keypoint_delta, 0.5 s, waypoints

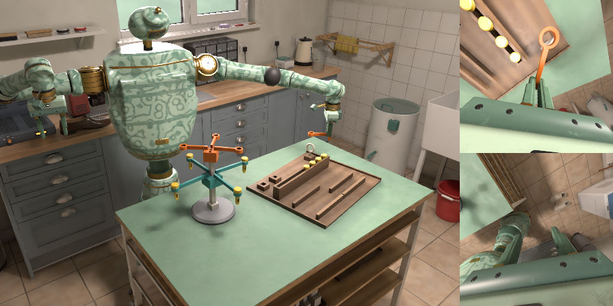R -599 535 1175, -1 100 1, -93 0 -38, 60. L 450 746 1605, 0 100 0, 9 0 100, 7. Base. Camera 904, 0 47 88, 100 1 0

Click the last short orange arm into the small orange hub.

R500500499 L399443366491499490507499505 B500500500
